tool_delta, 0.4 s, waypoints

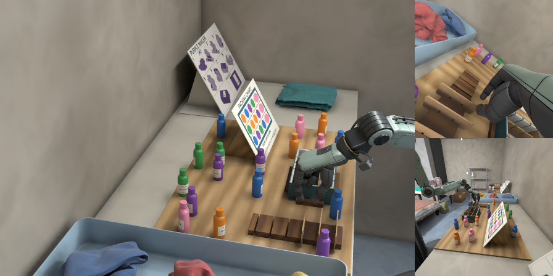R 274 807 1205, -10 99 2, -96 -10 25, 4, tips 20 39 149, 21 73 150, 8 52 90, -13 48 80. Base. Camera 908, 0 46 89, 100 0 0

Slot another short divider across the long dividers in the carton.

R551500511502500519501t500500500i500499500m500500500r500500500 B500500500
